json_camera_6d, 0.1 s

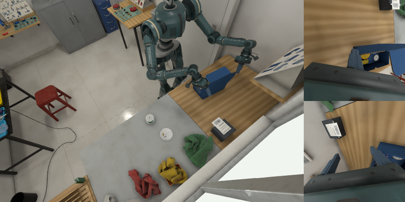R 385 -60 1052, 53 71 47, -42 -26 87, 90. L 685 -234 1140, -11 84 52, -97 2 -24, 0. Base. Camera 1116, -11 -51 -86
{"right": {"position": [0.385, -0.060, 1.052], "rotation": [-0.736, 0.657, -0.160, -0.420, -0.258, 0.870], "gripper": 0.090}, "left": {"position": [0.685, -0.234, 1.140], "rotation": [0.215, 0.536, -0.816, -0.970, 0.020, -0.243], "gripper": 0.000}, "base": [0.000, 0.000, 0.000]}

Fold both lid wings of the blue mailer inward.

{"right": {"position": [0.383, -0.076, 1.060], "rotation": [-0.735, 0.660, -0.154, -0.416, -0.260, 0.871], "gripper": 0.090}, "left": {"position": [0.671, -0.245, 1.149], "rotation": [0.259, 0.519, -0.814, -0.961, 0.058, -0.269], "gripper": 0.000}, "base": [0.000, 0.000, 0.000]}
